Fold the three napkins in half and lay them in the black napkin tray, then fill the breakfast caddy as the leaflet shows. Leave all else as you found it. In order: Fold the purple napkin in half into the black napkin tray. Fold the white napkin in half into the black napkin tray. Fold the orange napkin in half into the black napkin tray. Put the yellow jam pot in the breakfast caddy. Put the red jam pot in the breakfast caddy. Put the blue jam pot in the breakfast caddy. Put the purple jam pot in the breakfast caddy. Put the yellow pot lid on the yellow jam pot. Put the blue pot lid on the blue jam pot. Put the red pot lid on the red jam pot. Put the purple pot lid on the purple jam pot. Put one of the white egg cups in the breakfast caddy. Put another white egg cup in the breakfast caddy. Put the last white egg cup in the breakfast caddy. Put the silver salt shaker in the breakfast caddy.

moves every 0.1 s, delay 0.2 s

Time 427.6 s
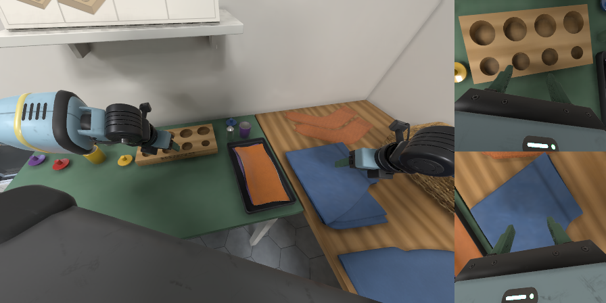C551 R597600321507588547599500485066e635535232 L444603343507588546599500485069e371538289 E515550

B516530550
R499499500 B518532554
B518533556
B517532554
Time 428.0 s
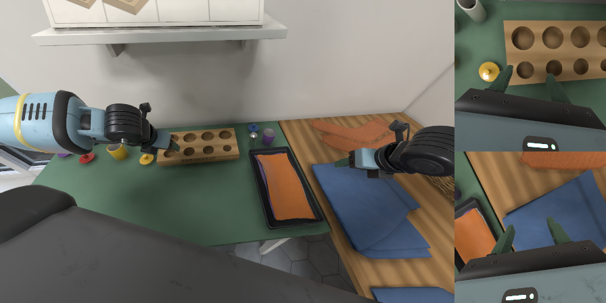C551 R597600320507588546599500485066e635535232 L444603342507588546599500485069e371538289 E515550

B516529549
B514524542
B510518532
B506511520
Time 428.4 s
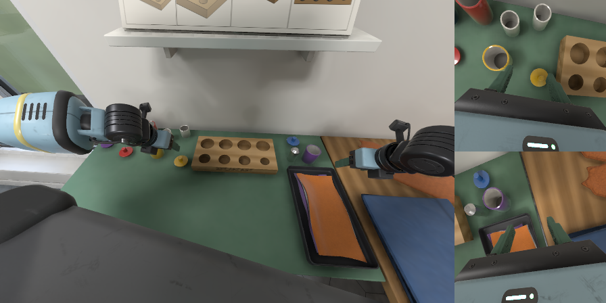C551 R597599320507588546599500485066e635535232 L444603342507588546599500485069e371538288 E515550

hold
hold
hold
hold
